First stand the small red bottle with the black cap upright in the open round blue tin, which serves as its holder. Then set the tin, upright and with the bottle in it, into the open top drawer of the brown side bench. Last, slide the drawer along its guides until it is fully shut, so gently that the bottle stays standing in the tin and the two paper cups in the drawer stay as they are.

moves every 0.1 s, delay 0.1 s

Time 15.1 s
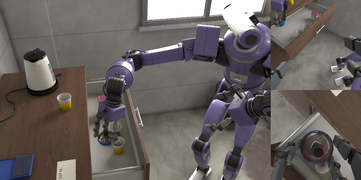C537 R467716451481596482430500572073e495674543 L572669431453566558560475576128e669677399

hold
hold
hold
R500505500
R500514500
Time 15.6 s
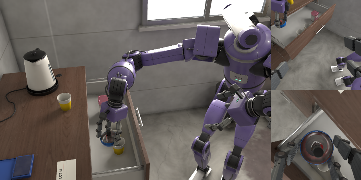C537 R469717451482597482430500571073e495674543 L572669431453566558559475577128e669677399

R500528500
R500539499499500500500
R499547500
R500551500
R500552500
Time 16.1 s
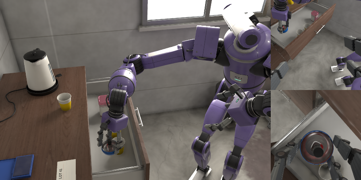C537 R469734451482597482429500571073e497682544 L572669431453566558559475577128e669677399

R500552500499500501500
R500550500
R500546500
R501537500
R500527500
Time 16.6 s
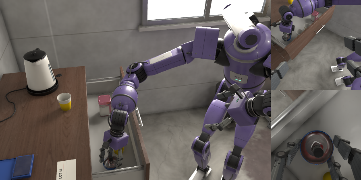C537 R469764451482597481429501571073e502695543 L572669431453566558559475577128e669677399

R500518500
R500512500
R500506500
R500504500500500500521
hold
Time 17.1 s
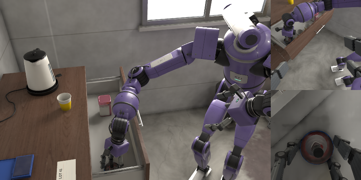C537 R469771451482596481429500571073e503698542 L572669431453566558559475577128e669677399

hold
hold
hold
hold
hold
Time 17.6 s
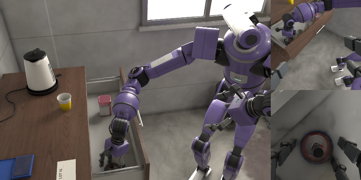C537 R469772451482597481429500571094e504698542 L572669431453566558559475577128e669677399

hold
R500494500
R500486500
R500473500
R500462500
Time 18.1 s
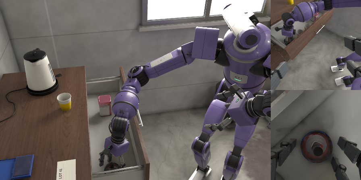C537 R469768451482596481429500571094e502695543 L572669431453566558559475577128e669677399

R500453500
R500448500
R500445500
R500446500
R504449501500501500500
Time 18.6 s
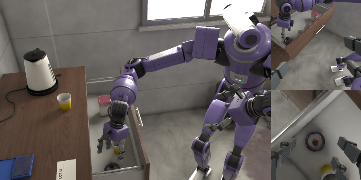C537 R469743451481596481429500571094e498685545 L572669431453566558559475576128e669677399

R510455503500501501460
R521466506499502502460
R532478509499503502460
R543488512499504503500
R549495515498505504500
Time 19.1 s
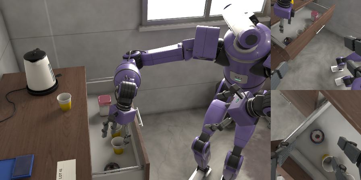C537 R478722453478595480432499573094e496676549 L572669431453566558560475576128e669677399

R552499515498505504460
R551499515498505504460
R552499514498506504461
R552500515498506504500
R549503514498506504500e500508483
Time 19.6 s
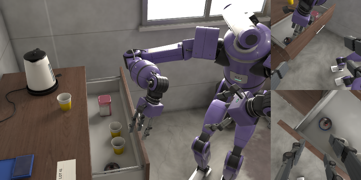C537 R509719462466591478441497581053e497679550 L572669431453566558560475576128e669677399

R543508513498506505500e500504478
R530520509497508507500e502509478
R517532506496510508500e505515481
R506544505495512509500e507523486
R497550503494513511500
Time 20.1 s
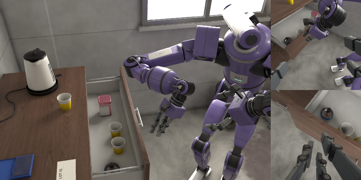C537 R525728467452585479453495588015e498683542 L572668431453566558559475577128e669677398

R493553503494513511500
R493553503494512511500
R494549502495511510500
R495542502495510509500
R496530501496507507500
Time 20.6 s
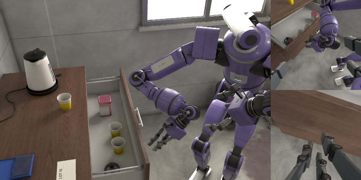C537 R522758468430570485478498597015e508706537 L572669431453566558559475577128e669677398

R497519501498504504500
R498509501
R500503501500501500500
hold
hold
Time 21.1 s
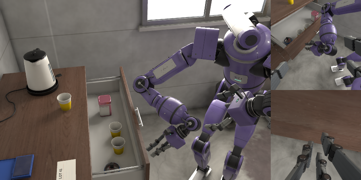C537 R521765469425565487483500599015e510709537 L572669431453566558559475577128e669678398

R497500500
R495500499
R492500499500499500500
R488500498
R483500497500499500500
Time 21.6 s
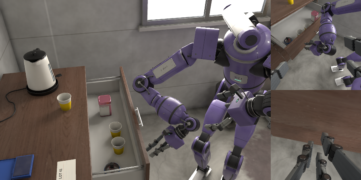C537 R518765468425565487483500599015e509707538 L572669431453566558559475577128e669678398

R478500496
R472500496500498501500
R461500493499498502500
R455501492499498503500
R456501493499497503500
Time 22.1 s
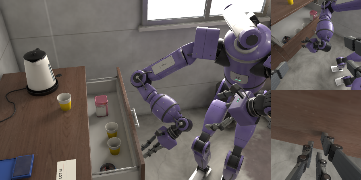C537 R506765467425565485480500598014e505701542 L572668431452566558559475577128e669678398

R458501493499497502500
R459500493499497502500
R458501493499497502500
R457501493499497502500
R456501492499497502500e494485503
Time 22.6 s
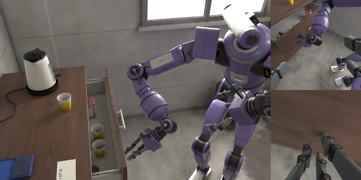C537 R487765464424562480475500597014e501694547 L572668431452566558559475577128e669678398

R456501492499497502500
R457501492499497502500
R458501493500497502500
R459501493500497502500
R460501493499498502500
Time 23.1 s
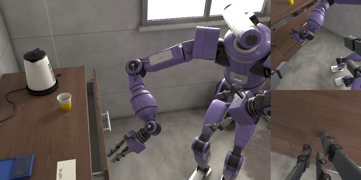C537 R467765461423559477471500596014e499689548 L572668431452566558559476577128e669678398

R464501493499498502500
R469501494499498502500
R475501495500498501500
R480500496
R483500497500498500500
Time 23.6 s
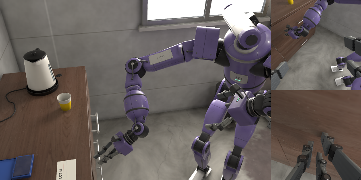C537 R453766459422556474468500595014e499688547 L572668431452566558559475577128e669678398

R484501497
R485501497499499501500
R485501496
R483500496
R482500496
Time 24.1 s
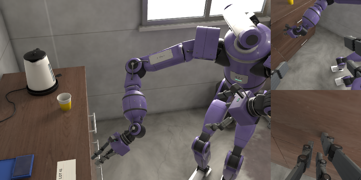C537 R451766458421555473467500595014e499688547 L573668431452566558560476577128e669678398

hold
hold
R488496498
R496491501501498499540
R510482506500498499540
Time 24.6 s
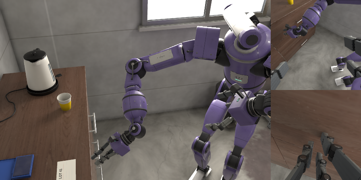C537 R451766459421555473467500595014e499687548 L572669431453566558559475577128e669678398

R526474510500499500540
R538477513500500500540
R537478512500500500540
R528484510500500499540e498489506
R519489507500500500540e498491503
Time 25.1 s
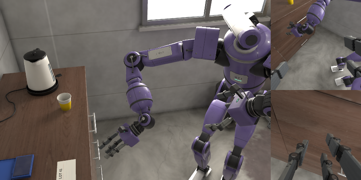C537 R466753464422555472466500594059e497680554 L572669431453566558559475576128e669678398

R510495503500500500540
R503498500500500500540
R500500499500500500524
hold
hold
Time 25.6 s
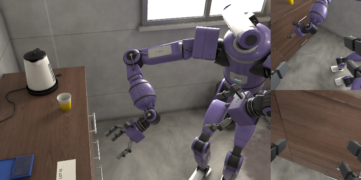C537 R469751465421555472466500594128e497679555 L572669431453566558559475576128e669678398

hold
hold
hold
hold
hold
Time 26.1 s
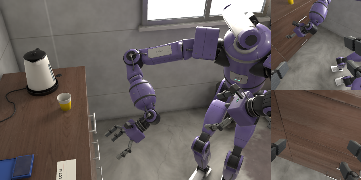C537 R469751465421555472466500594128e497679555 L572669431453566558559475577128e669678398

hold
hold
hold
hold
hold
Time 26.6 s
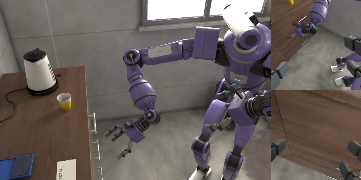C537 R469751465421555472466500594128e497679555 L572669431453566558559475577128e669678398

done
